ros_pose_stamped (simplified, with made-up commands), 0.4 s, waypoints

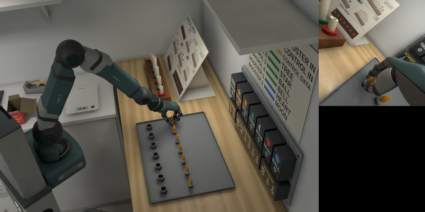R 551 -174 33, 6 -3 -100, 93 -36 7, 12, tips 15 33 125, 24 59 126, 6 59 124. Base. Camera -260 -1078 1131, 49 59 -64, 73 -68 -7
pose: {position: {x: 0.5512, y: -0.1741, z: 0.0330}, orientation: {x: 0.823, y: 0.566, z: 0.018, w: 0.029}}
gripper: {position: 0.0116}
thumb: {thumb_x: 0.0149, thumb_y: 0.0326, thumb_z: 0.1246}
index: {index_x: 0.0238, index_y: 0.0590, index_z: 0.1256}
middle: {middle_x: 0.0063, middle_y: 0.0594, middle_z: 0.1244}
base: {forward: 0.0000, left: 0.0000, turn_left: 0.000}

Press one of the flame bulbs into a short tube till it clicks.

pose: {position: {x: 0.5681, y: -0.1573, z: 0.0619}, orientation: {x: 0.824, y: 0.566, z: 0.018, w: 0.029}}
gripper: {position: 0.0063}
thumb: {thumb_x: 0.0149, thumb_y: 0.0365, thumb_z: 0.1242}
index: {index_x: 0.0238, index_y: 0.0574, index_z: 0.1248}
middle: {middle_x: 0.0063, middle_y: 0.0590, middle_z: 0.1252}
base: {forward: -0.0001, left: -0.0001, turn_left: 0.000}
